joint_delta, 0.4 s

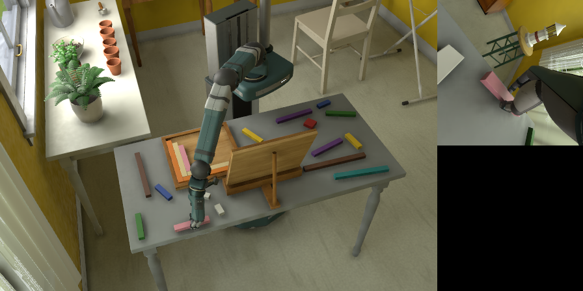R joints 59 68 63 14 -41, 430 -628 783, -29 -29 -91, 88 -45 -14, 9, tips 16 30 124, 16 65 125, 6 44 70. Torso joints 619. Base. Camera 1312 -1060 2216, -58 39 -72, 60 80 -5

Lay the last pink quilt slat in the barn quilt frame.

R515447517596699491t501505499i500495499m500500497 B500500500
